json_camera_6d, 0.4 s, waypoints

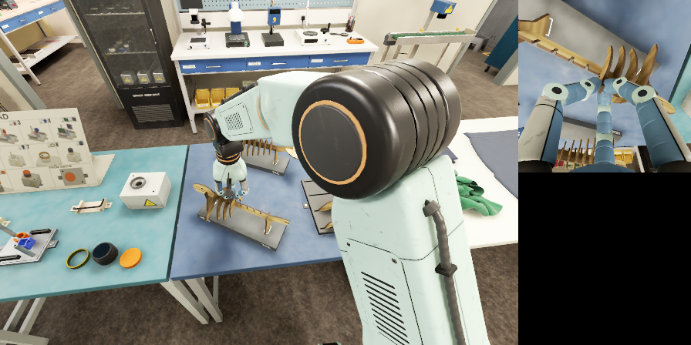R -82 65 668, -2 69 72, -90 -33 29, 0, tips 0 -12 146, 6 2 146, -4 2 146. Base. Camera 662, 0 -69 -73
{"arm": {"position": [-0.082, 0.065, 0.668], "rotation": [-0.433, 0.644, -0.631, -0.901, -0.326, 0.286], "gripper": 0.000, "thumb": [0.000, -0.012, 0.146], "index": [0.006, 0.002, 0.146], "middle": [-0.004, 0.002, 0.146]}, "base": [0.000, 0.000, 0.000]}

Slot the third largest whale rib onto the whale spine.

{"arm": {"position": [-0.082, 0.075, 0.678], "rotation": [-0.433, 0.638, -0.637, -0.901, -0.333, 0.279], "gripper": 0.039, "thumb": [0.000, 0.015, 0.126], "index": [-0.028, -0.016, 0.112], "middle": [0.030, -0.017, 0.110]}, "base": [0.000, 0.000, 0.000]}
